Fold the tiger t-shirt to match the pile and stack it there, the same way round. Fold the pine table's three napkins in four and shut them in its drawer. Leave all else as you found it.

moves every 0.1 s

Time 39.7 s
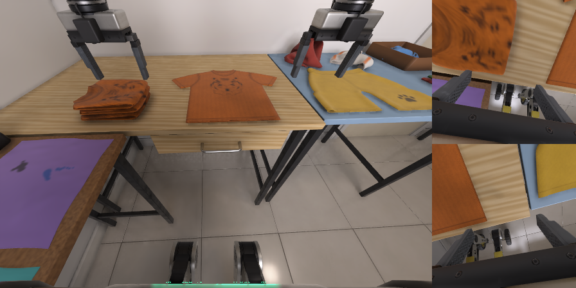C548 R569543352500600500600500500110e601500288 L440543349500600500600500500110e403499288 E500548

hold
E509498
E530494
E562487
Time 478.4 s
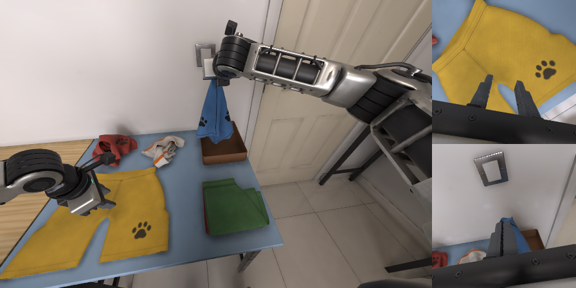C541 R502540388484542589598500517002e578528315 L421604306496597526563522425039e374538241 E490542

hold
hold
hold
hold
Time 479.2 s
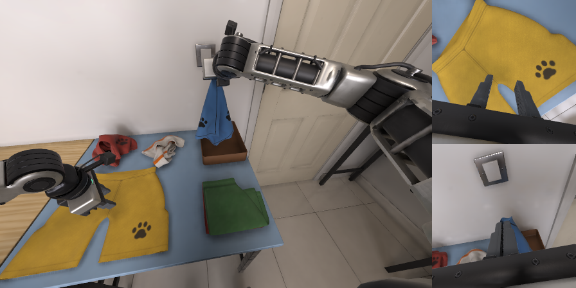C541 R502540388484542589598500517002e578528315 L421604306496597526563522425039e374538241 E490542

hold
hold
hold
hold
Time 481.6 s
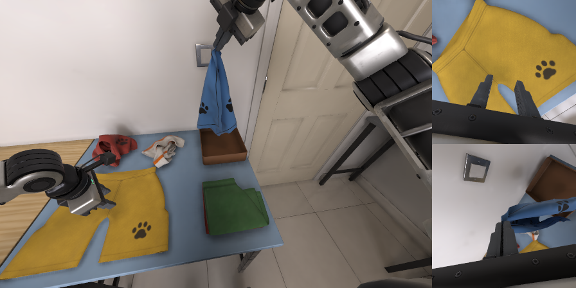C541 R502517374461569561564568464002e576522315 L421604306496597526563522425039e374538241 E490542

R499499487488505509500
R499500487488506508500
R499500486488506508500
R499500485488506509500
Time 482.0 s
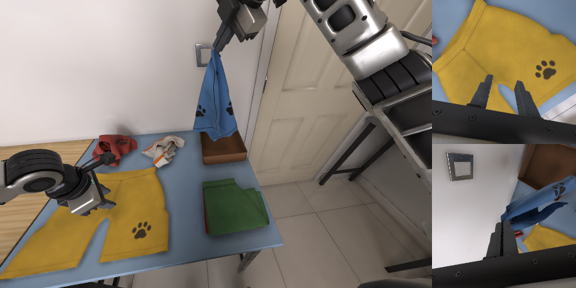C541 R502517368456574552551568447002e576522315 L421604306496597526563522425039e374538241 E490542

R499499484489506509500
R498500484489505509500
R498499483488505509500e504501499
R499500483488506508500
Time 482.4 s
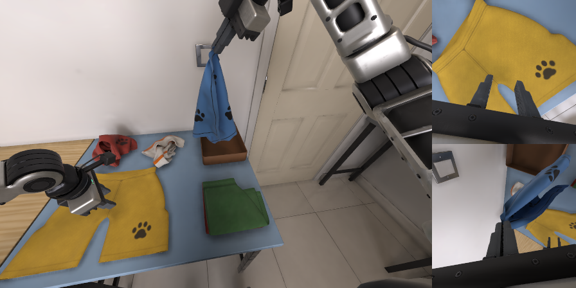C541 R501517361450575542537563431002e578524315 L421604306496597526563522425039e374538241 E490542

R499499483488506508500
R498500482488505509500
R497500482489505509500
R497499481489506509500
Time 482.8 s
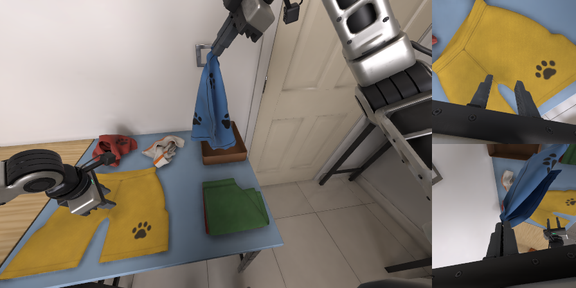C541 R501516353443575534522554419002e579526314 L421604306496597526563522425039e374538241 E490542

R498499480488506509500
R498499480488505509500
R497499480488505509500
R497499481489505508500
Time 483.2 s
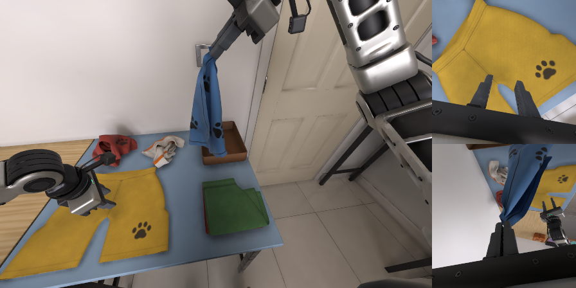C541 R499516344436572526508540409002e581529314 L421604306496597526563522425039e374538241 E490542

R499500488493503505500
R500500496
hold
hold
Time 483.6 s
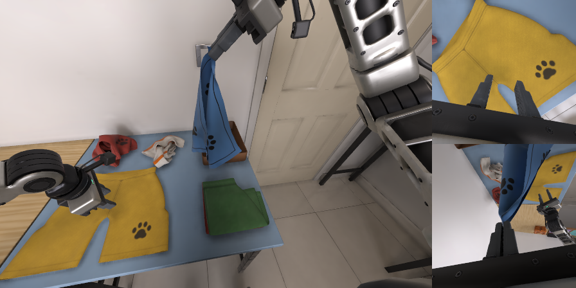C541 R499516341433571523504535406002e582530314 L421604306496597526563522425039e374538241 E490542

R500500500
hold
hold
hold
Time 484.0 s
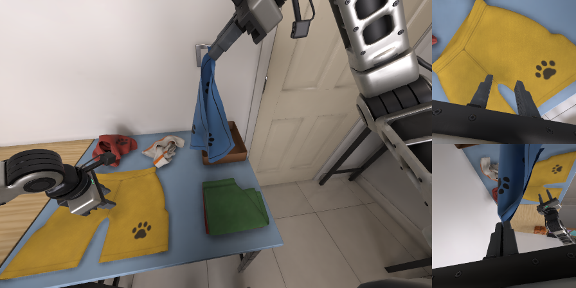C541 R499516341433571523504535406002e582530314 L421604306496597526563522425039e374538241 E490542

E509500
E527500
E541500
E539500
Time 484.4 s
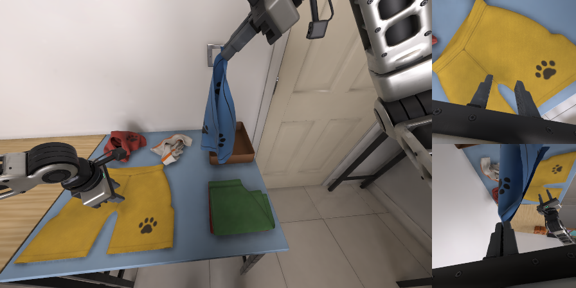C541 R509516341436571529496535406002e589530306 L428604313499597526556522420039e375538252 E495542

hold
hold
hold
hold
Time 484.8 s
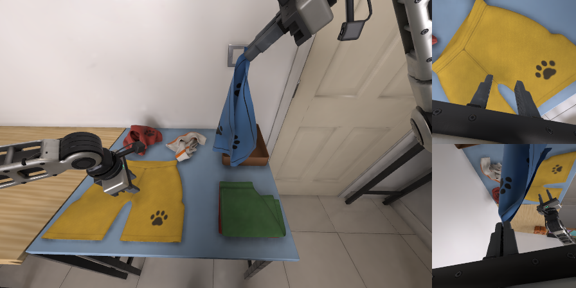C541 R518516340438571534488535407002e595530299 L435604319501597526549522416039e377538263 E500542

hold
hold
hold
hold
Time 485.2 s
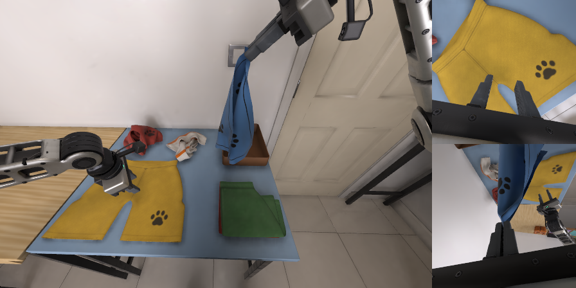C541 R518516340438571535488535407002e595530298 L435604319501597526549522416039e377538263 E500542

B499500502
B498500506
B497500511
B495500518
